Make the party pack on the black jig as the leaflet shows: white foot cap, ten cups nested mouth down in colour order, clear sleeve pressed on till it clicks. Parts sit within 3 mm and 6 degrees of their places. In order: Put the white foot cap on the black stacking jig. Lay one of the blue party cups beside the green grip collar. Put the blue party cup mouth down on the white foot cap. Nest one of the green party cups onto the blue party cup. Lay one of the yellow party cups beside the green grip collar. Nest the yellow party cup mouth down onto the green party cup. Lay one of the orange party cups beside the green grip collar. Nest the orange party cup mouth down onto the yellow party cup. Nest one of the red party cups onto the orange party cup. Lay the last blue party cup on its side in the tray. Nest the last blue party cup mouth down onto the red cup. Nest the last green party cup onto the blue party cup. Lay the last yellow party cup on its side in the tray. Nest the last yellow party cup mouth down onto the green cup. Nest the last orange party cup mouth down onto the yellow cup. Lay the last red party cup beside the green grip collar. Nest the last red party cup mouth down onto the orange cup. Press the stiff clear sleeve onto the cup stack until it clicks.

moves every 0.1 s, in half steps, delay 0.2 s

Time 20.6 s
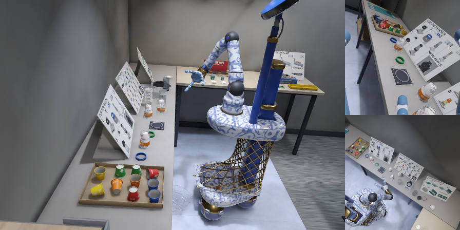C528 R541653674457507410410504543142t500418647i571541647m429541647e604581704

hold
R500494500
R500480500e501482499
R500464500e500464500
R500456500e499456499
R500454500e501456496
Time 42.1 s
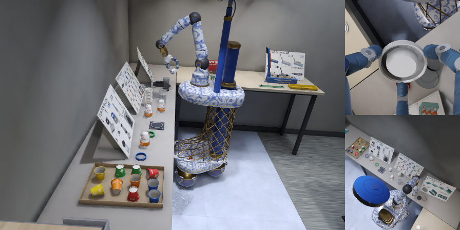C528 R511667773545585526424552461065t500461647i535520646m464521646e544560762

R510502397490446493500
R511506401490446493500e492500483
R511510401489446494500i497497499m504499499e484502487
R510514402486446494500
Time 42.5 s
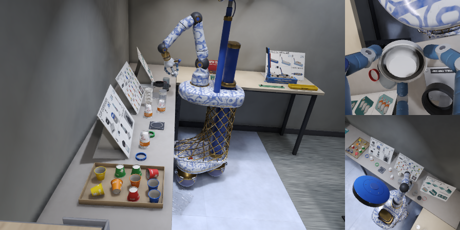C528 R513667754538585538445553435065t500461647i535520646m464521646e544560756

R511518404484448496500
R511520404483448497500
R511522404482448496500
R509526404480448494500m503497500
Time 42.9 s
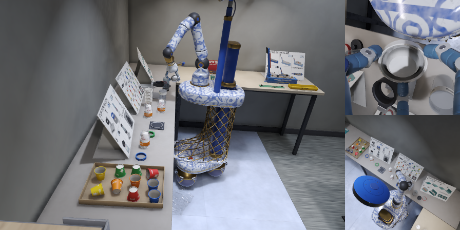C528 R516671734524587543478548415065t500461647i535520646m464522646e539562753

R506528404479448493500
R504530402477448494500
R501532402475448494500
R497534401475450494500e445534476
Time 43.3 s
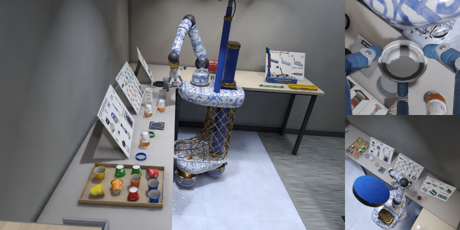C528 R517676713511592538516536408065t500461647i535520646m464521646e528566747

R493536402475450494500e442540473
R487540400473450496500
R482544402473450496500i496499500
R477546404473450499500
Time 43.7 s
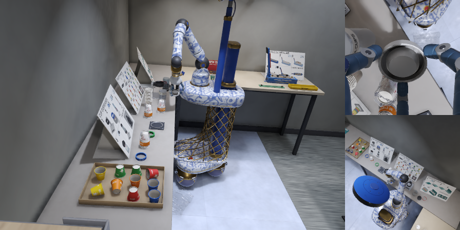C528 R516685689503598522555516418065t500461647i535519646m464521646e516575740

R476544414475456500500
R477540426477462500500
R483528449483474500500
R490518467490484501500
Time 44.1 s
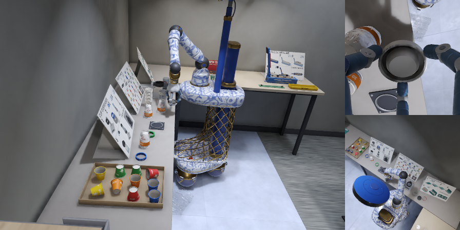C528 R511694672501600507578504437065t500461647i535520647m464521647e506585733

R496508484494492500500
hold
R499500501499500501500
R500500500
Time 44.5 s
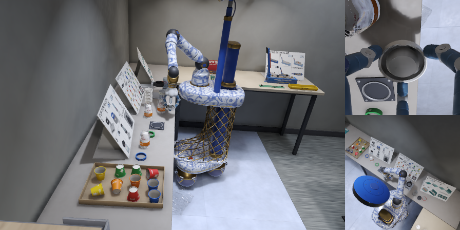C528 R509697665501600500584500446065t500461647i535520647m464521647e504588732

hold
R499500499
R494502492
R487504482
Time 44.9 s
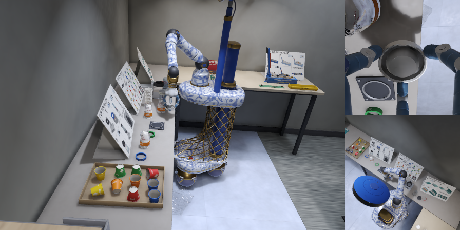C528 R509697665500600500584500446065t500461647i535520647m464521647e504588732

R477508463
R466512443e482544465
R458516429
R453516422
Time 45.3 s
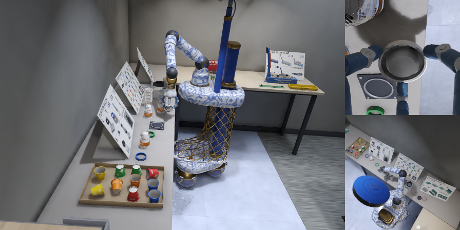C528 R504699657500600501584500446065t500461647i535520647m464521647e502594726

R451518417i497497499
R453520419
R459522431
R468524445
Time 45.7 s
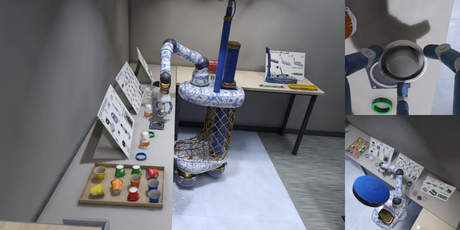C528 R494703639501600501584500446065t500461647i535520646m464521647e500608713

R477528463
R486530480
R494524492
R499518499i498499500m503498500
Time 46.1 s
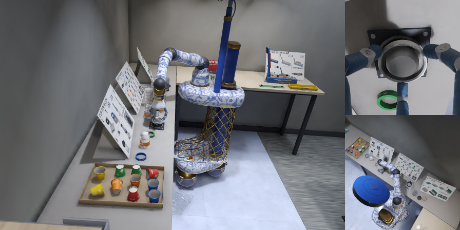C528 R489709631501600501584500446065t500461647i535520646m464521647e501618705

R500510500t500501500i499500500m501499500
R500506500t500499500i501500500m499500500
Rt500498500i501500500m499501500
Rt500498500i502501500m498501500
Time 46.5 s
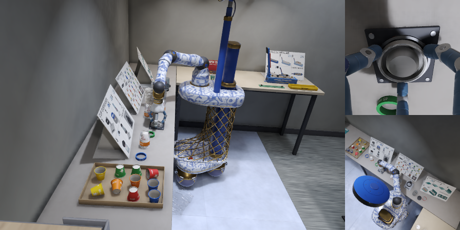C528 R488712630500600500584500446066t500460647i536520647m464521646e501619705

Rt500498500i502502500m497502500
Rt500494500i505503500m493504500
Ri504503500m492504501
Rm497502500
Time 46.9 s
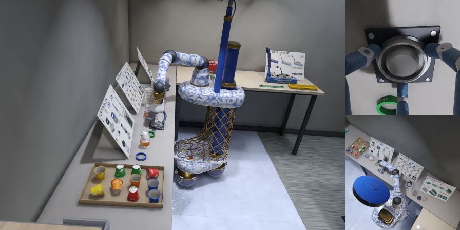C528 R488712630500600500584500446070t500457647i538521647m462522646e501619705

Rm501500500
R500494500m502499500
R501486501
R501470501
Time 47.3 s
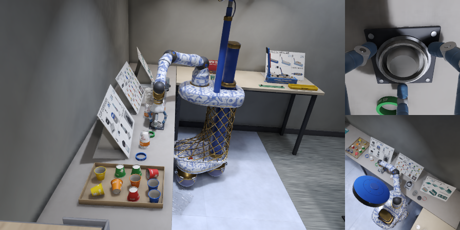C528 R488712630500600500584500446079t500453647i541523647m458524647e501619705

R503452506500502500500t500503500i498499500m502499500e497478511
R507434518501510499500t500505500i496498500m504497500
R511420537501518499500t500505500m504497500
R514420559501530496500t500504500i496498500m504497500
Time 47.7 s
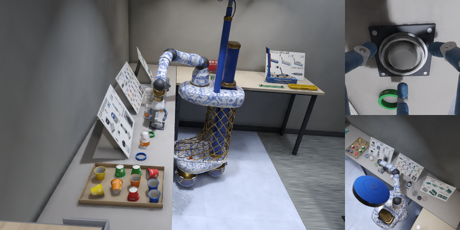C528 R489702632500600500582500443075t500455647i539523647m460523647e501613708

R513424583503540494500t500504499i496498499m504498499
R506436602500548494500t500502500i498499500m502499500
R499448612497552494500
R490460615494554494500e518430606
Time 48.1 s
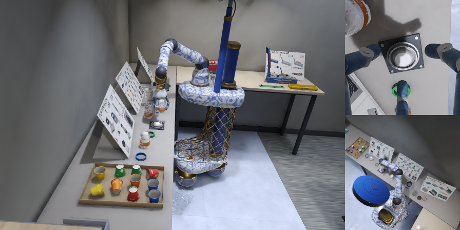C528 R491687646502600500567499426065t500460647i535521646m465520646e502594725

R486468616493556496500e528436605
R486472616493556496500
R489474610492556497500
R489476605489556500500
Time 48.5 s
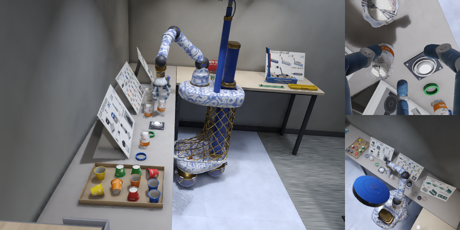C528 R489679671503600494531493405065t500460647i535521647m465520647e510578747

R490476600486556500500
R491476599486556500500
R490478595486554503500
R491482582487546504500e579472531
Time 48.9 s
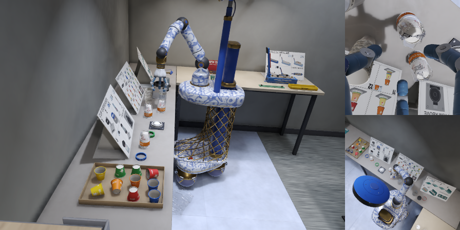C528 R486673696496598483483482403065t500460647i535521647m465520647e528566762

R494486568490538501500
R496492547492526500500
R499496527496514501500
R500498511500506500500
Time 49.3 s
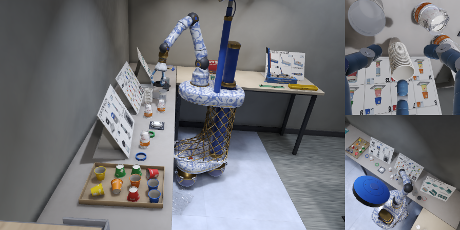C528 R484670711488596476456473414065t500460647i535521647m465520647e543561767

hold
hold
hold
hold
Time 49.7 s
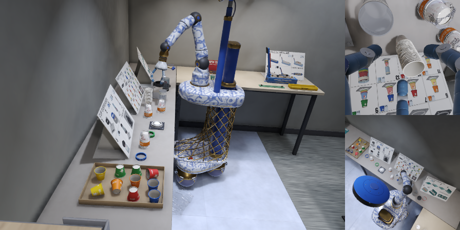C528 R484669712487596477454473415065t500460647i535521647m465520647e544561767

B494500500
B483500500
B470500500
B460500500
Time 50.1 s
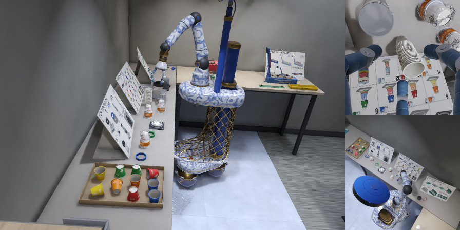C528 R487670712487596477454473415065t500460647i535521647m465520647e547561767

B451500500
B444501501
B439501501
B436500500
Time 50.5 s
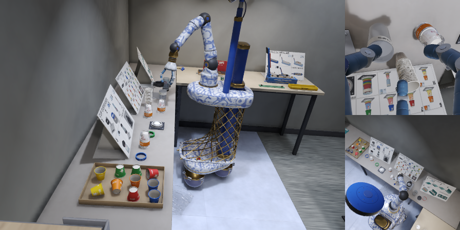C528 R508670711487596477454473415065t500460647i535521647m465520647e568561767

B437500500
B440500500
B446500500
B453500500
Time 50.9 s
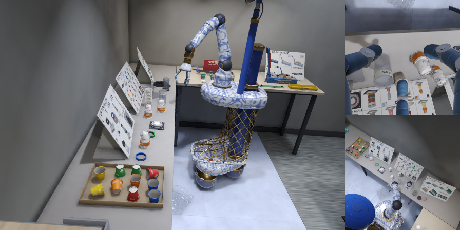C528 R539669711487596477454473415065t500460647i535521647m465520647e596561766

R497500500 B462501500
B473501500
B486500500
B496500500
